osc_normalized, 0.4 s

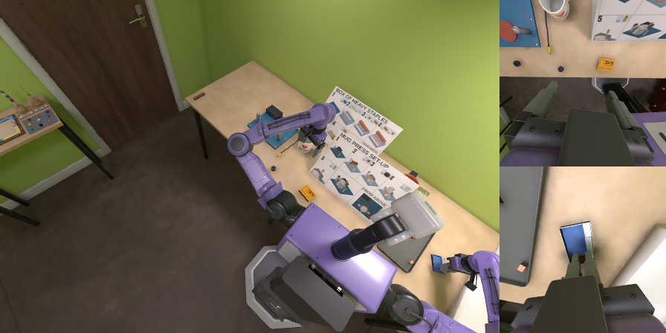R 450 -467 39, 0 0 -100, 45 -89 0, 12. L 369 330 310, 0 0 -100, -26 -97 0, 94. Base. Camera -278 152 1145, 40 31 -86, 67 -74 5

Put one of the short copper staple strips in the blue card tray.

[-0.008, -0.020, -0.048, 0.000, 0.000, 0.000, 0.80, 0.000, 0.000, 0.000, 0.000, 0.000, 0.000, -1.00, 0.000, 0.000, 0.000]
